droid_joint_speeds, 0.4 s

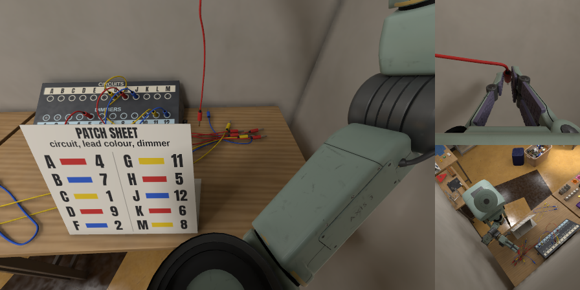R joints 57 116 -27 79 -105 64 -68, 752 -70 1530, 96 26 9, -8 -2 100, 15. Torso joints 583. Base. Head -2 47. Camera 236 -3 1313, 68 -2 -73, -3 -100 0

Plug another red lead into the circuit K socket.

[0.00, 0.00, 0.00, 0.00, 0.00, 0.00, 0.00, 1.00, 0.000, 0.000, 0.000, 0.000, 0.00, 0.00]
